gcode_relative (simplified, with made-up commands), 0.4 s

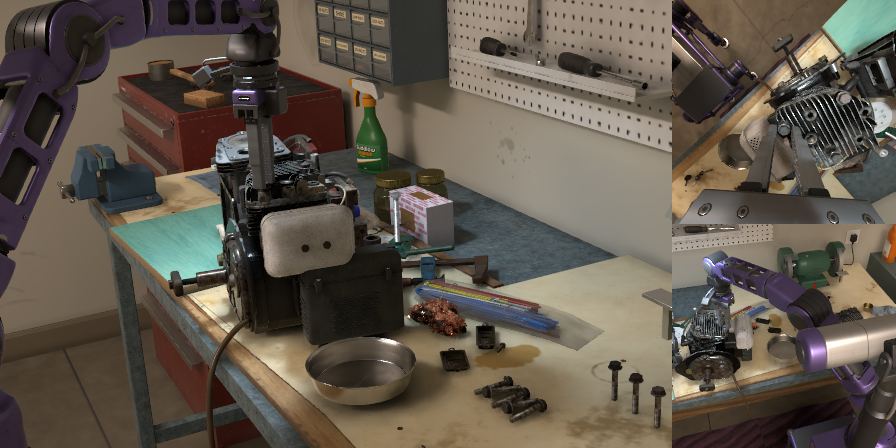R 505 359 248, -1 0 -100, 71 70 -1, 21. Camera 34 -1009 663, 37 87 -32, 91 -41 -7

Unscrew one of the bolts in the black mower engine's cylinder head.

G91 G1 X0.3 Y0.0 Z0.5 A-0.4 B-0.6 C-50.4 S21.0
